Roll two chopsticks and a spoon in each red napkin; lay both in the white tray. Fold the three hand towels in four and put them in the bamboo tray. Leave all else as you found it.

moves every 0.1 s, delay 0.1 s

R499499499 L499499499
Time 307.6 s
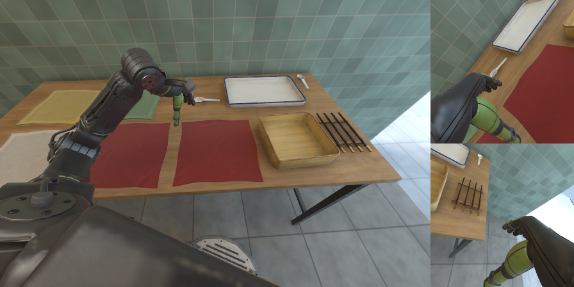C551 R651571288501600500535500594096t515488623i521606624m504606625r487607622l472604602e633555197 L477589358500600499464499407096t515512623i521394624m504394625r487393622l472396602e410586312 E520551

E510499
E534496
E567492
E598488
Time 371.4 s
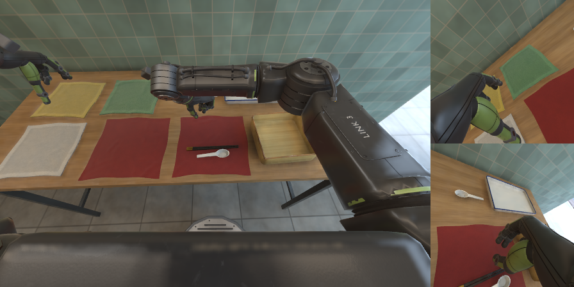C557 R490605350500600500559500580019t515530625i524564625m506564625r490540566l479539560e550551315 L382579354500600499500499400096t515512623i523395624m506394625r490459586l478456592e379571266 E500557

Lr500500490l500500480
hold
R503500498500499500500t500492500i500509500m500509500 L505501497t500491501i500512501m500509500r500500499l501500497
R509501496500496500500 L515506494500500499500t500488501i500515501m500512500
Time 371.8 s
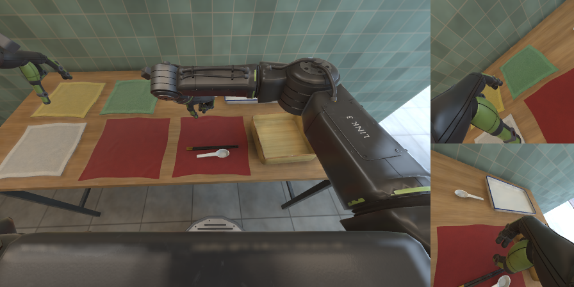C557 R490606350500600500559500581020t515529625i524564625m506564625r490540566l479539560e550551315 L382579354500600499500499400096t515512623i523395625m506394625r490460567l478461561e379571266 E500557

R514503494500494500500m500506500 L523509491t500486501i501513500m500512500
R517504493500493500500 L528512489501500499500t500488500i501511500m500512500
R517504492500492500500 L529513488501499499500t500488500i500512500m500512500
R517504492500492500500 L530514487500499499500t500488500i500512500m500512500
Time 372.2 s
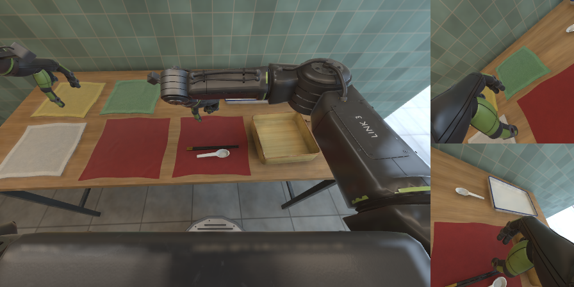C557 R495607348500600500553500585035t515522625i524572625m507572626r490540566l479539560e557552316 L390584351501600500500500400071t515496625i524412625m506409625r490460566l479461560e378574262 E500557

R517505492500492500500 L531515487500500498500t500489500i500511500m501512500
R517507491500492501500 L532516487500500498500t500490500i500505500m501510500
R517507490500492501500 L533517486t500498500i500504500m500505500
R517507489500492500500 L535517485500500498500t500497500m500503500
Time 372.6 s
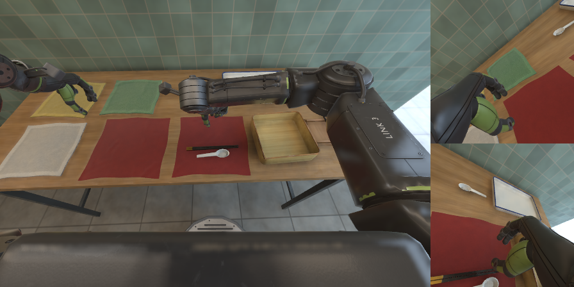C557 R503610344499600500540500592036t515522625i524573625m507572626r490540566l479539560e570553315 L405592345503600500501500400040t515481624i524426625m507426625r490460566l479461560e378579256 E500557

R517507489500492500500e522501496 L535517485
R517508488500493501500e522500496 L535518485500500499500t501489498i499506499m500506498r500500498l500500498
R517509488501493501500 L535519485500500499500t500498500i500499500m500501500r501500500l501500500
R516510487500492501500 L536521484500500498500t500501500i500498500
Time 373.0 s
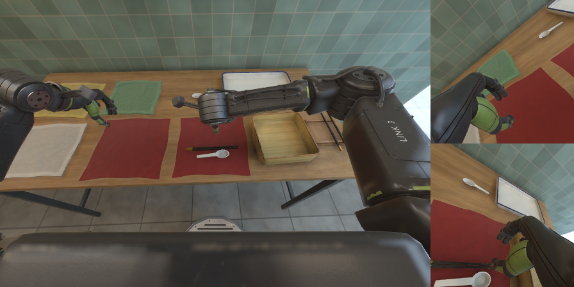C557 R510613339498600500529500596036t515522625i524573625m507572626r490540566l479539560e580553313 L419600339505600500502500400030t516475624i523431625m506430624r490460565l478461559e380585255 E500557

R515507488500493501500 L536516484r500500501l500500501
R515511487500493500500 L536519484500500499500m500499500
R514511487500493501500 L535520485
R513511486500494501500 L535520484500500499500
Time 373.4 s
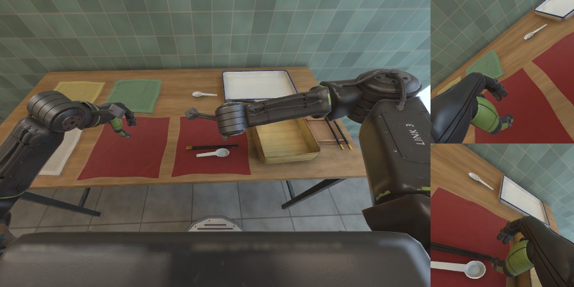C557 R516617334497600501518500598036t515522625i524573625m507572626r490540566l479539560e589555310 L435608332506600501502500400036t515478624i524428625m507428625r490460566l479461560e385592255 E500557

R513510486500494501500 L535519484e517518499
R512511486500494501500 L534519484500500499500e518518499
R511511486500495501500 L533519485500500499500
R511513485500495501500 L532520484
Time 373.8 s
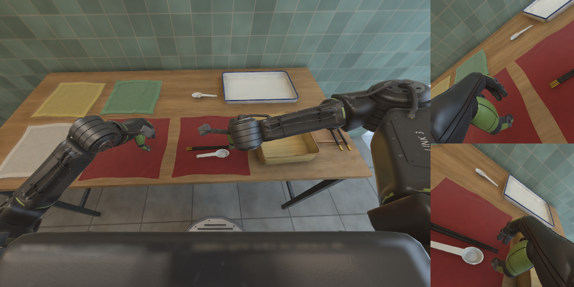C557 R520623329495600501510500599036t515522625i524573625m507572626r490540566l479539560e594558307 L448618327507600501502501400036t515478624i524428625m507428625r490460566l478461560e390599255 E500557

R510512485500495501500 L531517485500500499500
R509512485500496501500 L530517486
R508512486500497502500 L529517486
R507511486500497502500 L527516486
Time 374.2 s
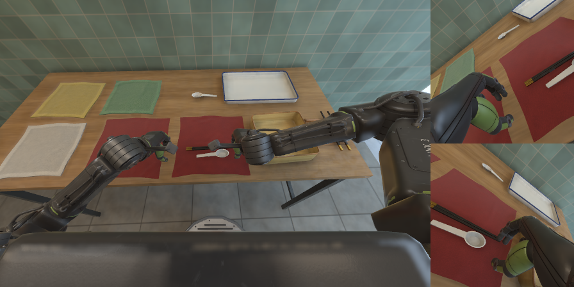C557 R524629322494600500503500600036t515522625i524573625m507572626r490540566l479539560e600561303 L461626320508600501502500400036t515478624i524428625m507428625r490460566l478461560e399608255 E500557

R507511486500497501500 L525516487
R506511487500497501500e507504494 L524515488
R504509489500497501500 L519511490500500499500
R502503494 L509506495
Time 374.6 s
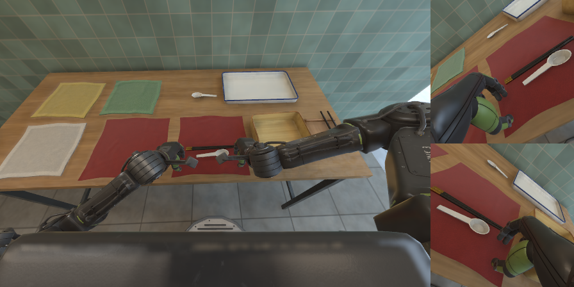C557 R527634316492600500499500600036t515522625i524573625m507572626r490540566l479539560e604564300 L472634315508600501502501400036t515478624i524428625m507428625r490460566l478461560e407615253 E500557

L502501498
L500499499
hold
hold
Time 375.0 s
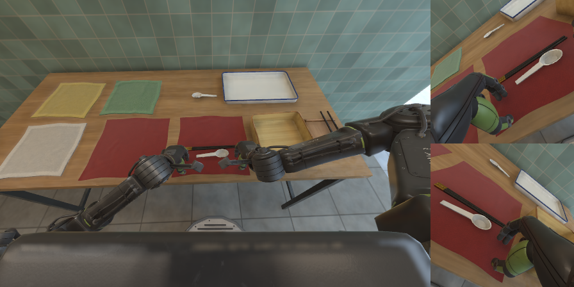C557 R527635315491600499497500600036t515522625i524573625m507572626r490540566l479539560e605565299 L475635314509600501502500400036t515478624i524428625m507428625r490460566l478461560e409616252 E500557

hold
L499499499
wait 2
R500502498501500500500 L500501500
R499505497 L500504500501500501500
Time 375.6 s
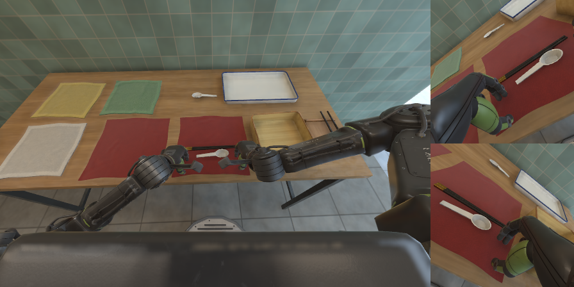C557 R527635315491600500497500600036t515522625i524573625m507572626r490540566l479539560e605565299 L475635314509600501502500400036t515478624i524428625m507428625r490460566l478461560e409616252 E500557

R499506496501500499500 L500505499
R500506496502501499500 L500504499501500501500
R500506496502501499500 L500504500501500501500
R499505497 L500504500501500501500
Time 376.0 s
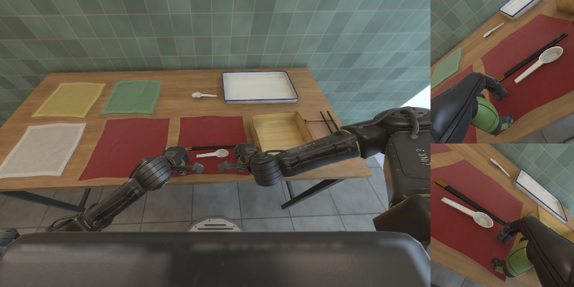C557 R527638314492600502498498600036t515522625i524573625m507572626r490540566l479539560e603568299 L475638314508600502502502400036t515478624i524428625m507428625r490460566l478461560e409616251 E500557

R499503498
hold
hold
hold
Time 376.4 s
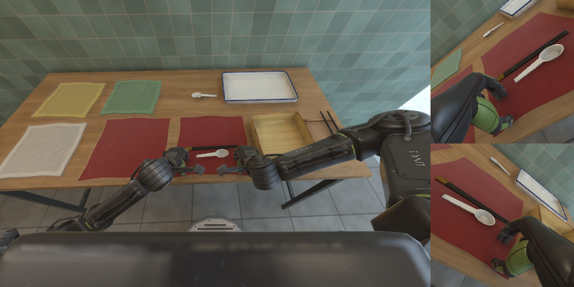C557 R527640313493600502498497600036t515522625i524573625m507572626r490540566l479539560e603569300 L475639314507600503502502400036t515478624i524428625m507428625r490460566l478461560e409617250 E500557

L500500499
R500500499 L500501499
R500501499 L500502499
R500502499 L500502499
R500502499 L500501499
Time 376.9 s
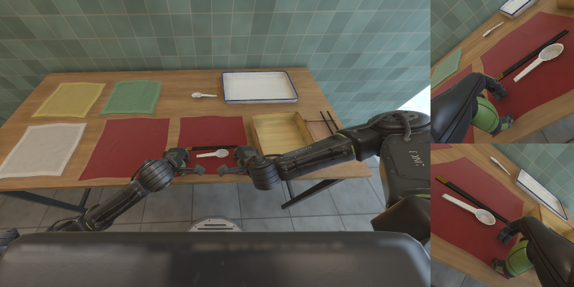C557 R527640313493600502498497600036t515522625i524573625m507572626r490540566l479539560e603570300 L475640314507600503502502400036t515478624i524428625m507428625r490460566l478461560e409617250 E500557

R500502499 L500501499
R500502499 L500502499
Rt501499500
R500502500 Lt500501501
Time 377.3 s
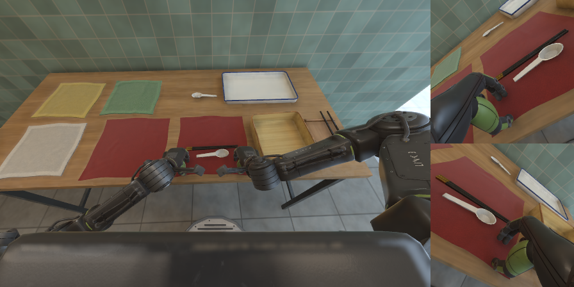C557 R527641314493600502498497600035t514522624i524573625m507572626r490540566l479539560e603570300 L475640315507600503502502400035t515478624i524428625m507428625r490460566l478461560e408617250 E500557

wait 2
Lt500502500
hold
Rt502499500
hold
Rt501504500i500495500m500494500 L500502500t500496500i500505500m500505500
R500501500
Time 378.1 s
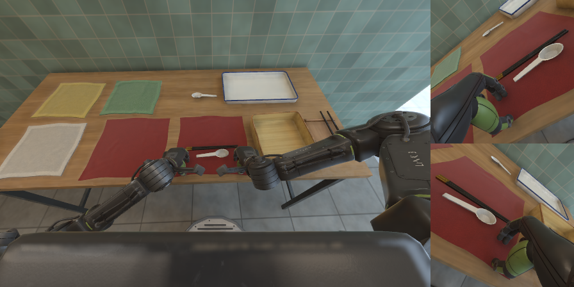C557 R527641314493600502498498600036t514521624i524572625m507572626r490540566l479539560e602570300 L475640315507600502502502400035t515478624i524428625m507428625r490460566l478461560e409617250 E500557

R500501501i500495500m500494500 L500502501i500505500m500505500
R500501502t500504500i500495500m500494500 L499501502t500496500i500505500m500505500
R500501503i500495500m500494500 L499502502t500496500i500505500m500505500
Rt500504500i500495500m500494500 L500502502t500496500i500505500m500505500
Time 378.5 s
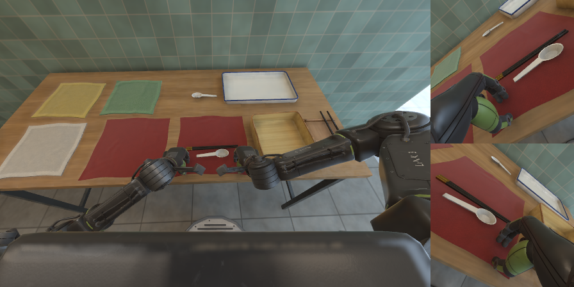C557 R527641314493600502498498600026t515524624i524566625m507564626r490540566l479539560e603570300 L475640315507600502502502400026t515475624i524434625m507434625r490460566l478461560e409617251 E500557

R500502502t500504500i500495500m500494500 L500502502t500496500i500505500m500505500
R500502502t500505500i500495500m500494500 Lt500496500i500505500m500505500
R501501502t500505500i500495500m500494500 L500501502t500495500i500505500m500505500
R501502502t500505500i500494500m500494500 L500502502t500495500i500505500m500505500
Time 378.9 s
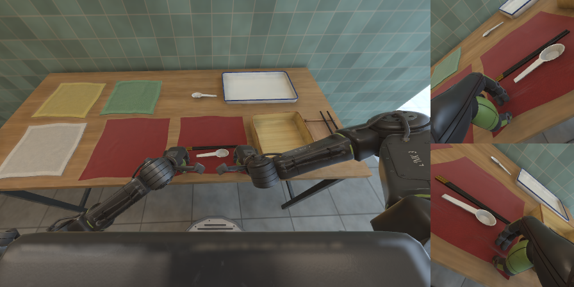C557 R527641315492600502498498600016t515527624i524560626m507557626r490540566l479539560e602570300 L475640316507600502502502400017t515472624i524440625m507441625r490460566l478461560e409617251 E500557

R501502502t500505500i500494500m500494500 L499502502t500495500i500505500m500505500
R500502501t500505500i500494500m500494500 L499502502t500495500i500506500m500505500
R500502501t500505500i500494499 Lt500495500i500506500m500505500
Rt500505500i499494499 L500501501t500495500i500506499m500505500
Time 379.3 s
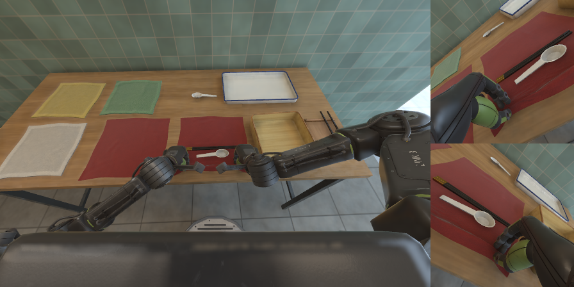C557 R527641316493600503498497600003t515533624i524553626m507549626r490540566l479539560e602570300 L474640317507600503502502400005t515466624i524447626m507447625r490460566l478461560e409617251 E500557

R501502500t500506500 L500502501t500495500i500505499m500505500
Rt500503500i500498500 Lt500494500
R501502500t501515495i498494498m499493496r500500499l500500499 Lt500496499i499501500m500501500
Rt503528488i495487494m498487492r500500497l500500497 L500502500t501482494i497507497m499508496r500500498l501500499
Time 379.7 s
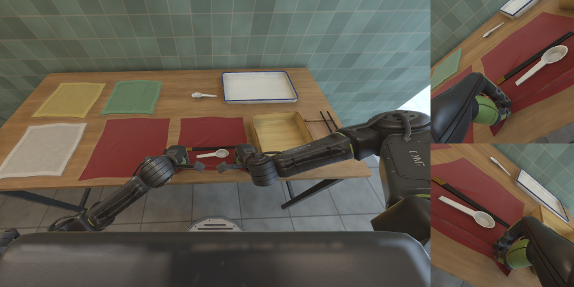C557 R527641316493600503498497600000t515535625i524550626m507548626r490540566l479539560e603570300 L475640317507600503502503400000t515464625i525452625m507452626r490460566l478461560e409617252 E500557

Rt504538481i494483492m497482489l501500497 Lt503470487i495514494m498514492r500500497l501500497
Ri495482491m497483489r500500497 Lt504462481i494517492m496518489r500500497
Rt505536482r500500497l501501497 Lr500500497l501500497
Rr500500497 Lr500500497
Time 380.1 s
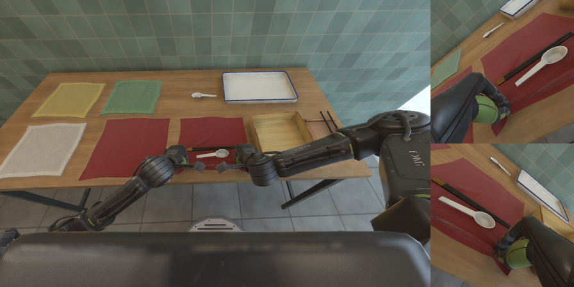C557 R526641316492600503498497600000t516538625i523548625m506547625r490540563l479539557e602570300 L475639317507600503502503400000t514462625i521454624m506453625r490460564l479461557e409617252 E500557

Ri494484492r500500497l500500498 L499502499r500500497l500500498
Rr500500497l500500498 Lr500500497l500500498
Rl500500498 Ll500500498
Rr500501498l500501498 Lr500499497l500499498
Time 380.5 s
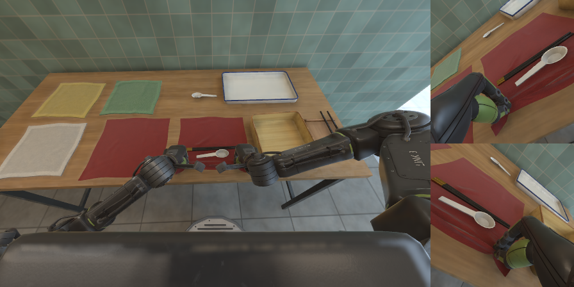C557 R527641316492600503498497600000t516538624i523547625m506547625r490540559l479539554e602570300 L475639317507600503502503400000t515459624i523455624m507453625r490460560l479461555e409617252 E500557

Ll500499498
Rl500501499
R501498500499500500500r499501499l500501499 L499499500499500500500r500499499l500499499
R501494501498500500500 L499495501497500500500l500499499
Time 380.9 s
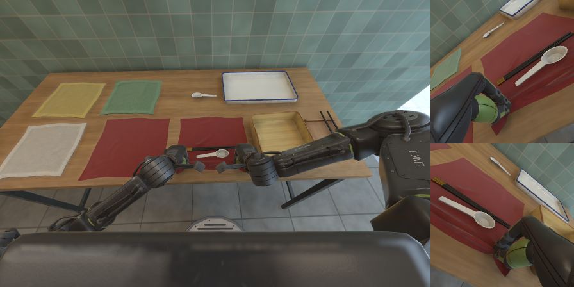C557 R527641316492600503498497600000t516538624i523547625m506547625r491540557l479541552e602570300 L475639317507600503502503400000t515459624i523455624m507453625r490460557l479460552e409617252 E500557

R501491503497500500500r500501499l500501499 L500491503497499500500m497516489r499499499
R501489504496500500500r500502499 L500490504496499499500r499499499l500499499
R501489505495500500500 L499490505495500499500r500498499
R500490506494499500500 L499490506494500500500
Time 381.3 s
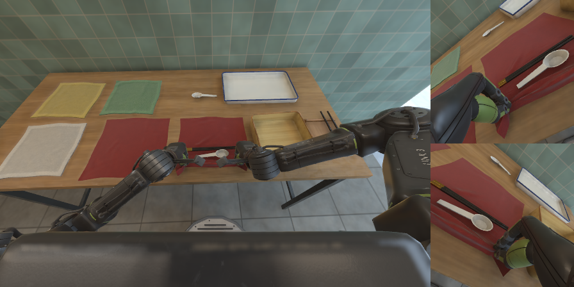C557 R527638317492600498498502600000t516538624i523548625m506547625r490542556l478542551e604566300 L475637318508600498503498400000t515458624i523455624m506455625r490458556l478458551e411617255 E500557

R500491507494500500500 L500491507494500500500r500499500
R500492507493500500500 L499492508494500500500
R500493508493500499500 L499493508494500500500
R500494508494500499500 L499494508494500500500
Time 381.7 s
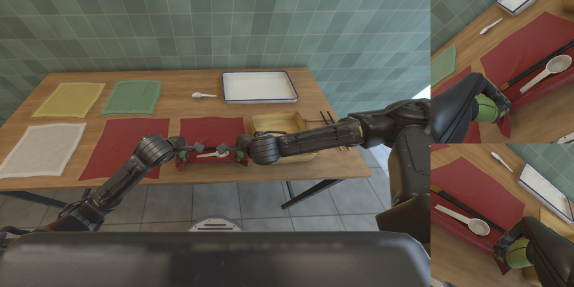C557 R526634320492599488497512599000t516539624i523548625m506547625r490543556l478542551e604562300 L475633321509599489503488401000t515458624i523454624m506455624r490457556l478458551e414616262 E500557

R500496504e500492502 L499496505
R500497501 L500498501499500500500
R500498499500500500500
hold
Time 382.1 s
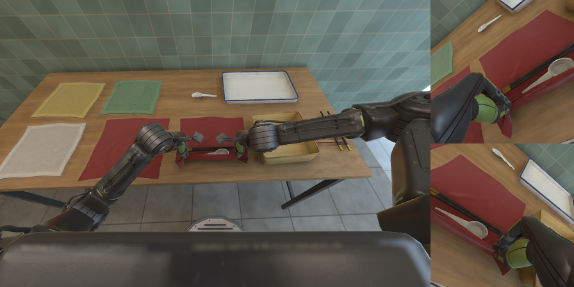C557 R526633322492598483497517599000t516539624i523548625m506547625r490543556l478542551e604558301 L475631323509598483502482402000t515458624i523454624m506456624r490457556l478458551e416615266 E500557

hold
R500499503498500500500 L500499504499500500500
R500499507496500500500 L500498508497500500500
R499498510495500500500 L500498511496500500500
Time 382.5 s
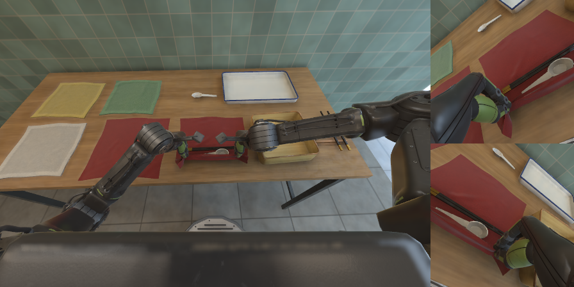C557 R526632323492598481498519598000t516539624i523548625m506547625r490543556l478542551e603558302 L475631324509598481503481402000t515458624i523454624m506456624r490457556l478458551e417615268 E500557

R499498510495500500500 L500498511495500500500
R498499510495500500500 L500499511495500500500
R498499511495500500500 L500499511495499500500
R499499512494500500500 L499499512495499499500
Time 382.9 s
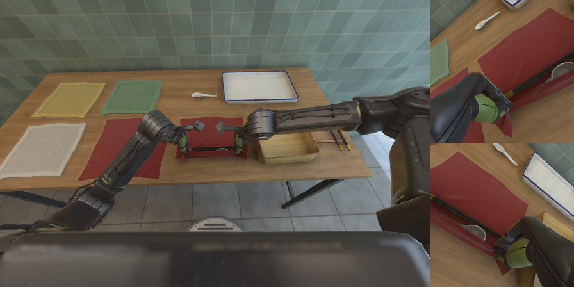C557 R526632328492596473498527596000t516539624i523548625m506547626r490543556l478542551e602557303 L475631329509596474503474404000t515457624i523454624m506456624r490457556l478458551e420614273 E500557

R500499512494500500500 L499499513494500499500
R500500512494500500500e492497505 L499501513494500500500
R499502512494500500500e493496505 L500503513494500500500
R499503512494500500500 L500504512494500500500
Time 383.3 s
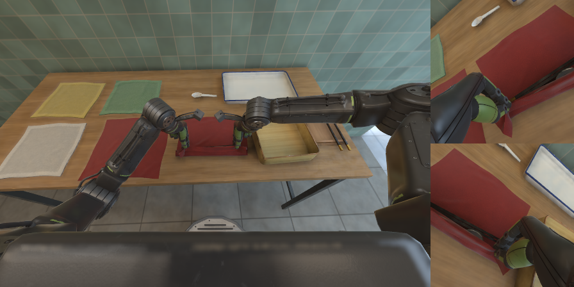C557 R526632333492593465498535594000t516539624i523548625m506547626r490543556l478542551e600555304 L475631334509594466503466406000t515457624i523454624m506456624r490457556l478458551e422612278 E500557

R499504512494500500500 L499504512494500500500
R500505511494500500500 L499504511495500500500
R500504510495500500500 L500504510496500499500
R499504508496500500500 L499506509496500500500
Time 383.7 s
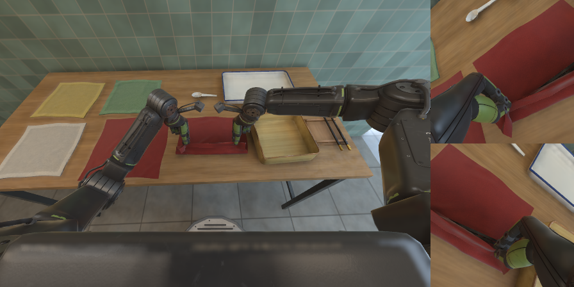C557 R526634339492589456498544590000t516539624i523548625m506547626r490543556l478542551e595556306 L475633340509590457502456410000t515457624i523454624m506456624r490457556l478458551e426609283 E500557

R499506507496500500500 L499507508496500500500
R500507506497500500500 L500507506497500500500
R500506505497500500500 L500506505498500500500
R500503503 L499503502498500500500
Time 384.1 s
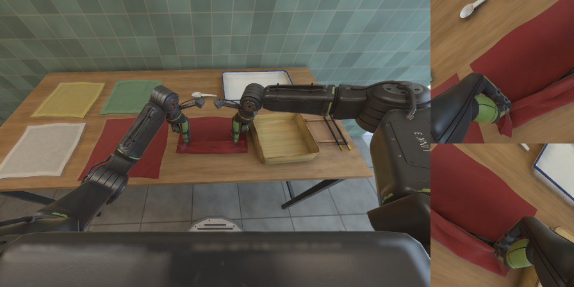C557 R525637342492587451498549587000t516539624i523548625m506547626r490543556l478542551e593558307 L475635343510587452502451413000t515457624i523454624m506456624r490457556l478458551e428608285 E500557

L499500500
hold
hold
R500498499
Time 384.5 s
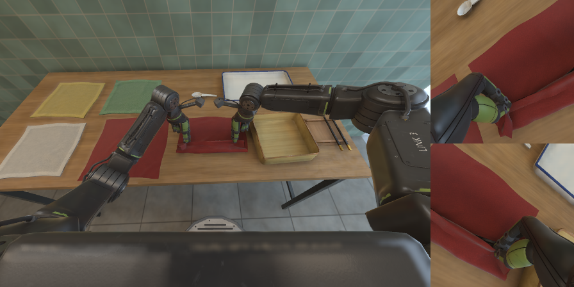C557 R525638342492586450498550587000t516539624i523548625m506547626r490543556l478542551e592559308 L475636344510586450502450414000t515457624i523454624m506456624r490457556l478458551e428608286 E500557

R500496501500500499500t503530485i496486493m498487491r500500501l500500501 L500497501501500500500t504472485i496512494m498510492r500500501l501501501
R500494503t501514494i499498498m499499496r500500503l501498503 L500495503t502488494i500498500m500498498r500500503l500500503
R499495504502500499500t499497499i501512501m500511499r500498507l501497505 L500495504502500500500t500506500i502489501m500486502r500502507l501502507
R500496505503500500500t499491501i501512500m500514500r500498508l500498504 L500496505504500500500t500512501i502487500m500484501r500502508l501502507
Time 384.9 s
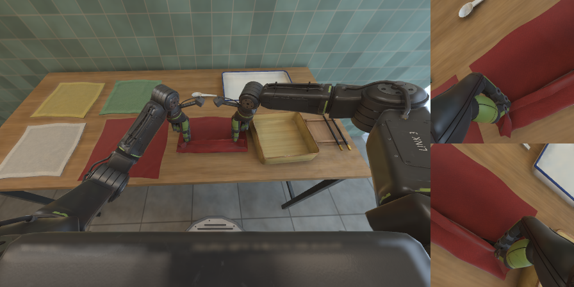C557 R525637343493586450498550587000t516540624i522550626m506548625r490543557l478541552e591558308 L475636344510587451502451413000t515456623i523451625m506454624r490457557l478458552e428607287 E500557

R500497506504500500500t498488501i500511499m501514501l500499503 L500497506505500500500
R500497507506500500500t499493501i500505500m500507501r500499503 L500497506505500500500i499494500r500501503l500501502
R499498506506500500500t500498500i500501500m500501500l501500502 L500498507505500500500
R500499507505500500500r500500501 L499499507505500500500l500500501
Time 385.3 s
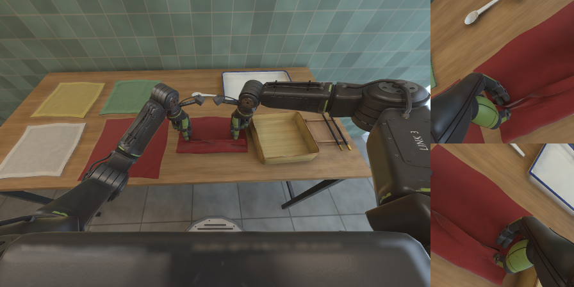C557 R525636347493589456498544590018t515531624i524563625m506564625r490540565l478539557e591558308 L475635347510589456502456410015t515468624i524438625m506438625r490459565l479461559e428607287 E500557

R500500507505500500500m500499500l500500502 L499500507505500501500
R499500507505500500500e498498501 L500500507505500500500
R499499506505500501500e498499501 L500499507505500500500
R500499506505500501500l500500501e500499500 L500499505505500500500
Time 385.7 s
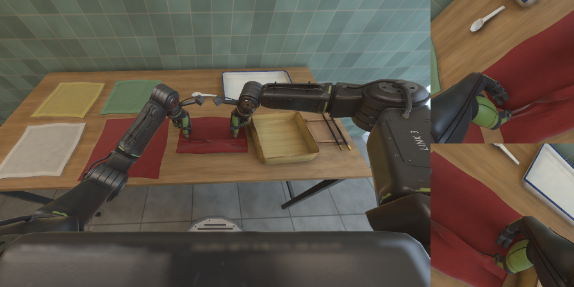C557 R525637350493592462498538593017t515531624i523563625m506563625r490540566l478539559e591557308 L475635351510593463502463407016t515468624i524438625m506438625r490460566l479461560e427607287 E500557

R500500504505500500500 L500499503505500500500
R500498503506500500500 L500499502506500500500
R500496501506500500500 L500496502506500500500
R500494500505500500500 L500494501505500500500
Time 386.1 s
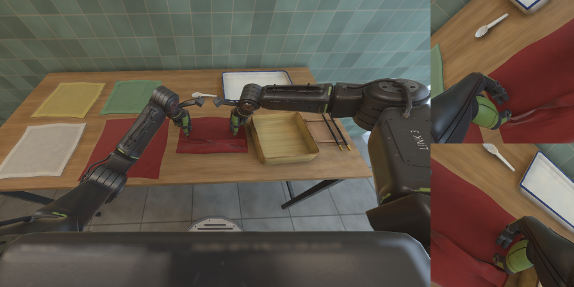C557 R525637353492595470498530595017t515531624i523563625m506563625r490540566l478539560e592557308 L475635354510595471502471404016t515468624i524438625m506438625r490460566l479461560e427608285 E500557

R500492500505500500500 L500492500505500501500
R500491501506500501500 L500491500506500501500
R500489500506500501500 L500489499506500500500
R500488499505500500500 L500489499505500500500
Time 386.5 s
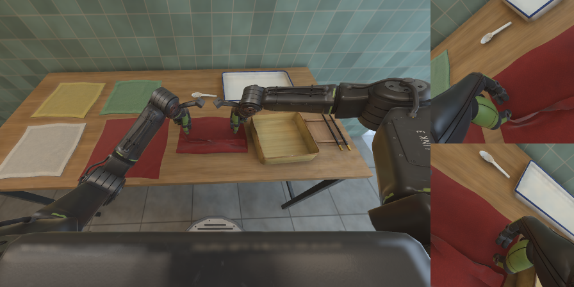C557 R525634354492597478498522597017t515531624i523563625m506563625r490540566l478539560e594556307 L475633355509597479503479402016t515468624i524438625m506438625r490460566l479461560e425608284 E500557

R500492499503500500500 L500492499503500500500
hold
hold
hold
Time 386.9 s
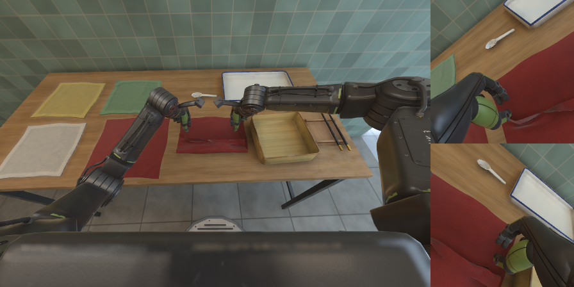C557 R525631354492598482498517598017t515531624i523563625m506563625r490540566l478539560e595555307 L475630355509598484503483401016t515468624i524438625m506438625r490460566l479461560e424608284 E500557

hold
R499499498
R499500498
hold
hold
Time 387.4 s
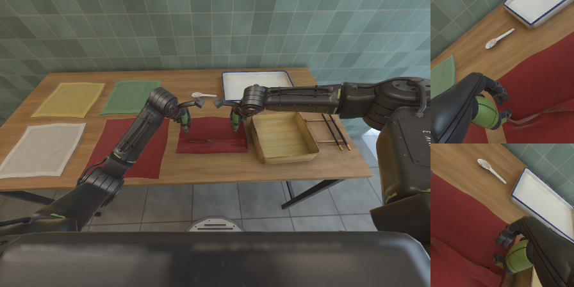C557 R525632354492598482498518598017t515531624i523563625m506563625r490540566l478539560e595555307 L475630355509598483503483401016t515468624i524438625m506438625r490460566l479461560e424608284 E500557

hold
R496498490502500500500i500501500m500501500 L497499490502500499500t500504500i500496500m500496500
R493497481504500501500 L495499481503500497500
R491497476506500502500 L494499476504499496500
R490497475506500502500 L494498475504499497500
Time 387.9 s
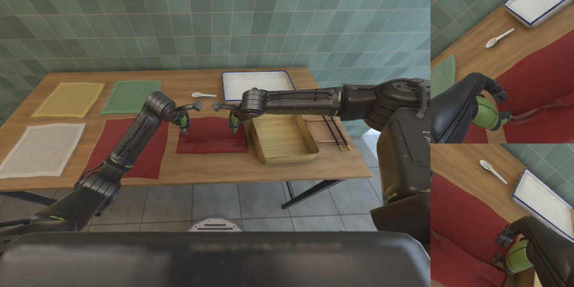C557 R523631349491599486498514599018t515531624i523563625m506563625r490540566l478539560e596556305 L473630350512598486502486401022t515472624i524434625m506434625r490460566l479461560e420611277 E500557

R489498475506500502500e499504500 L494499476504500498500
R489499477507500502500e497504501 L495500477505500498500
R488500478508500502500 L496501478505500498500
R488502478509500501500 L496502479505500498500
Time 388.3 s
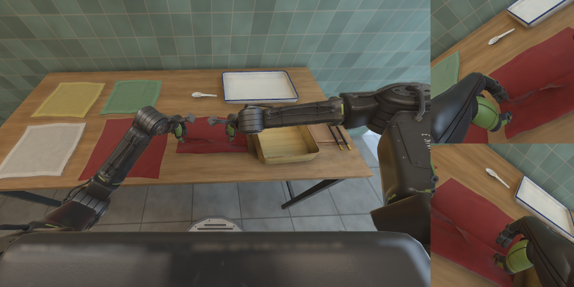C557 R519630340488599495497505600018t515531624i523563625m506563625r490540566l478539560e596558306 L471630342515599493503492400023t515472624i524434625m506434625r490460566l479461560e416614270 E500557

R489505480509500501500 L497505480505500499500e486502476
R489507482509500502500 L497507483506501499500
R490508484509500502500 L497508485506501500500
R492508487508500501500 L498507487505500500500
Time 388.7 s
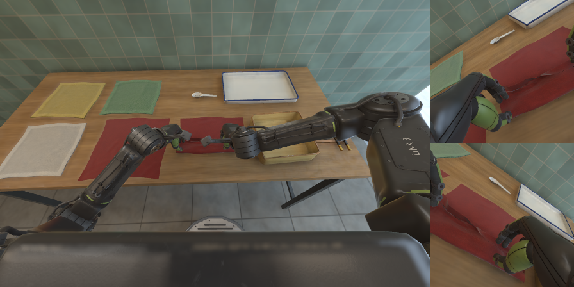C557 R513633333487599508498491600018t515531624i523563625m506564625r490540566l478539560e593564306 L470633334517598501502501400023t515472624i524434625m506434625r490460566l479461560e410615259 E500557

R495504493 L500504492
R499501497501500500500
hold
hold
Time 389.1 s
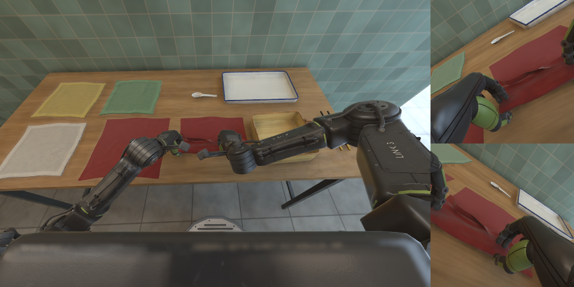C557 R511635330486598515498484599018t515531624i523563625m506564625r490540566l478539560e591569307 L469635331517598506503505400024t515472624i524434625m506434625r490460566l479461560e408615253 E500557

hold
hold
R500500499 L500500499
R500502498 L500502500
R500504498 L500504500
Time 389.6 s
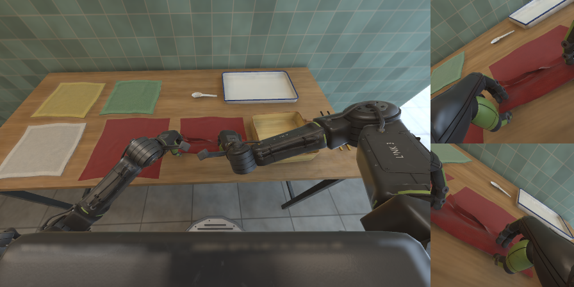C557 R511636329486598515498484599018t515531624i523563625m506564625r490540566l478539560e591569306 L469635331517598505503505400024t515472624i524434625m506434625r490460566l479461560e408615253 E500557

R500505498 L500504499
R500504498 L501504499
R500504498 L501504499
R500504498 L501503499501500500500
